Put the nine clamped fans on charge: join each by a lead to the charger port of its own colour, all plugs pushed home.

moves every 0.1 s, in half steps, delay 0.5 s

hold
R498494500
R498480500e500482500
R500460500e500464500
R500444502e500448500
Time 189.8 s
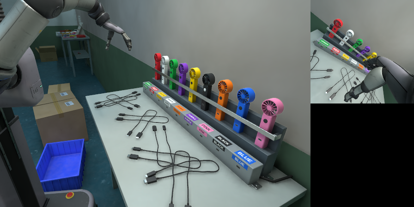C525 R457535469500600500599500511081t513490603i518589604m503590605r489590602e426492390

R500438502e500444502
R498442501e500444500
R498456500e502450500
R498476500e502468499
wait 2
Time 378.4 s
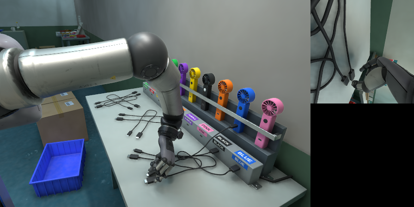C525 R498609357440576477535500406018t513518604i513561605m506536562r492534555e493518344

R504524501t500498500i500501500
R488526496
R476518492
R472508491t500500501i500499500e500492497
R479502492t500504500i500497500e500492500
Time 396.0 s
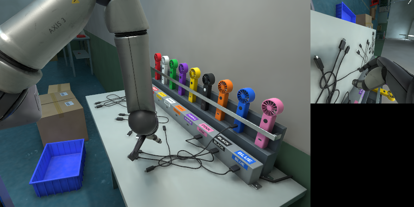C525 R500594382554578533444503583015t513520605i513559606m505537562r492534555e477485347

B517499500
hold
hold
R494498498500500500500
hold
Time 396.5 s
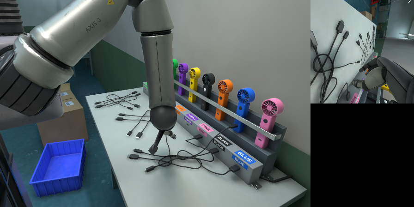C525 R517595390553578533444503583015t513520605i513559606m505537562r492534555e495485356

hold
hold
hold
R494498495494504508500
R490498490487508520500
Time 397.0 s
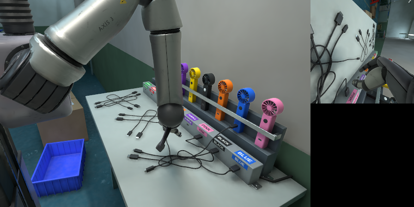C525 R517594390554577533444503583015t513520605i513559606m505537562r492534555e495485356

R483498482478514536500
R479498474471518548500
R477498470467520557500
R477500468466522562500
R479502469469524564500
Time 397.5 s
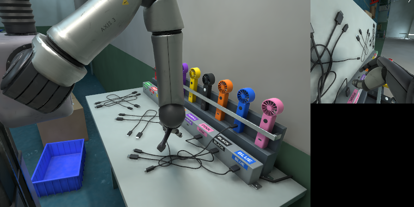C525 R517594390552579531445503583015t513520605i513559606m505537562r492534555e494484356

R477504468471524565500
R478506466473524565500
R477510465475524566500
R478516466478524566500
R478522466479524567500
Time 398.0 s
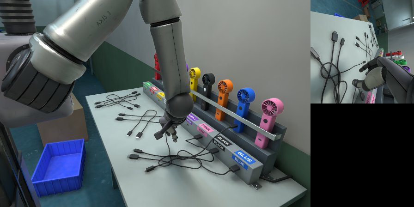C525 R512595383521597508455503589015t513520605i513559606m505537562r492534555e491482360

R481532466484524568500
R481542468485524566500
R485548474489522562500
R490546480491518551500
R492540487494514538500
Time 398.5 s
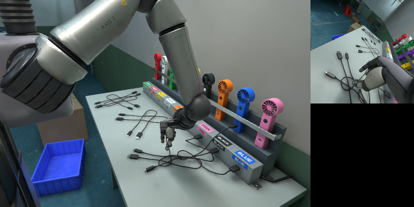C525 R506597376474596491470501595015t513520605i513559606m505537562r492534555e496492366

R496530492497510528500
R495518496498506516500
hold
hold
hold
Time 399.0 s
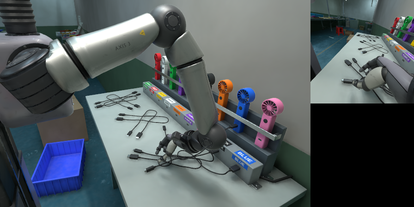C525 R502605370434574490484500599015t513520605i513559606m505537562r492534555e506511364

hold
hold
R492500497
R486502495
R477506490
R474508488
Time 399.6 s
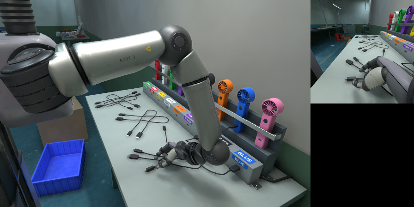C525 R502608369426567491488500599015t513520605i513559606m505537562r492534555e508516363

R475514486
R482518487
R491516488
R499510492
R503502490
R503498490
